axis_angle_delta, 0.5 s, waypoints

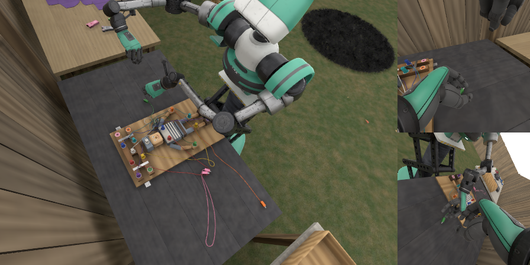R 454 -345 224, 19 8 -98, -39 92 0, 11, tips 22 31 124, 21 63 126, 5 50 120, -9 33 67, -20 34 60. L 428 -274 69, -2 -54 -84, -100 2 0, 6, tips 21 -31 125, 21 -63 125, 6 -40 96, -9 -33 67, -20 -34 60. Base. Camera 671 409 928, -34 -33 -88, -83 55 12

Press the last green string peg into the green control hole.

right position: 0.0 0.0 0.0; gripper: 1.1; thumb: 0.0 0.0 0.0; index: 0.0 0.0 0.0; middle: 0.0 0.0 0.0; ring: 0.0 0.0 0.0; little: 0.1 0.0 0.0
left position: 1.6 3.3 -3.5; rotation: -0.14 -0.05 0.99 28.1; gripper: 0.6; thumb: 0.0 0.0 0.0; middle: -0.1 0.0 0.3; ring: 0.0 0.0 0.1; little: 0.1 0.0 0.0
